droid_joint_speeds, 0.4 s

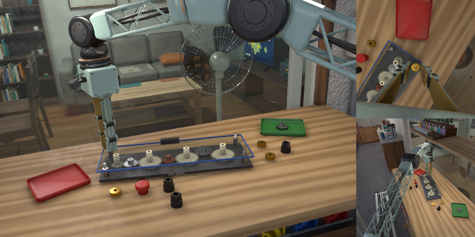R joints -48 60 39 0 80 -59, 741 784 70, 0 0 -100, 96 28 0, 37. Torso joints 13. Base. Camera -227 786 495, 91 -22 -36, -26 -96 -7

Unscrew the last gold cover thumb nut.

[0.00, 0.00, 0.00, 0.00, 0.00, 1.56, 0.79, 0.000, 0.000, 0.000, 0.000]
